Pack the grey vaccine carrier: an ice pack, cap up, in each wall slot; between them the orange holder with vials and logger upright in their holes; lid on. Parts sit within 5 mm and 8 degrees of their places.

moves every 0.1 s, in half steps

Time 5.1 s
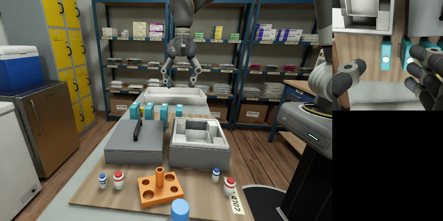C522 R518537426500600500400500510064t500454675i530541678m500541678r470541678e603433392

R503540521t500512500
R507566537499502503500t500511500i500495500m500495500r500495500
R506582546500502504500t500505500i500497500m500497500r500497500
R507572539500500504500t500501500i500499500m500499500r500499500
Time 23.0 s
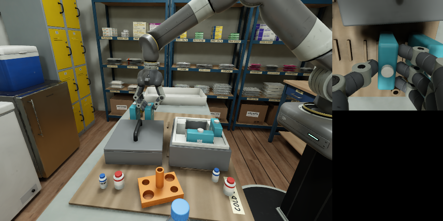C522 R484570440496600501401495511025t500474676i530523678m500523678r470523678e568459402

Rt500519493i500490497m500490497r500489497
R502502499m500490497r500489497
R502486499
R502462499
R501422497
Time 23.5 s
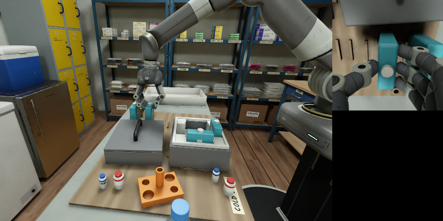C522 R484569440496600500401496511024t500475676i530522678m500522678r470522678e569458402

R507392492
R523388469
R543402442
R561432415497498499500
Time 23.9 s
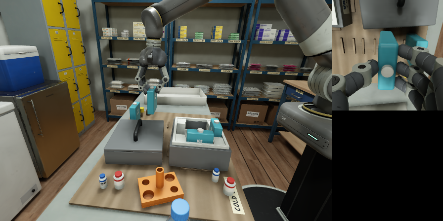C522 R489545433495600501401495511024t500475676i530523678m500522678r470522678e580447396

R574464400
R578482394496500497500
R580486393
R577492397497500499500
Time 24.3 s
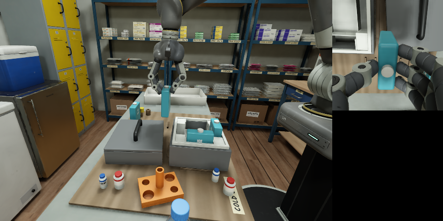C522 R506540411495600499401496510024t500475676i530523678m500522678r470522678e598435387

R572498406
R553506430
R532514456496500497500
R515510480
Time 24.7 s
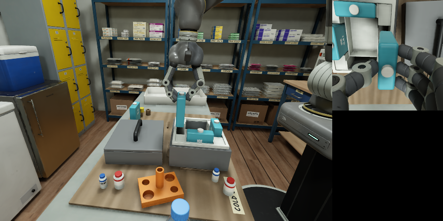C522 R518542395495600498401496510024t500475676i530522678m500522678r470522678e609430383

hold
R500496500500500500500
hold
hold
